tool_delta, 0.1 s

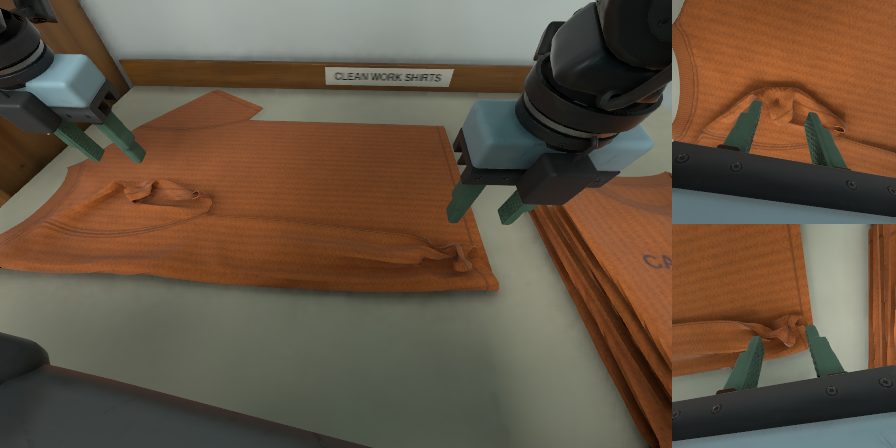R 161 222 194, 1 99 15, 100 -1 -4, 48. L -306 226 307, 1 98 22, 100 1 -5, 50. Base. Head 12 52. Camera 1136, 0 78 62, 100 0 0

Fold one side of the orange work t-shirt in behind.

R482500501501514500497 L483500501500513500497 B500500500 E500500
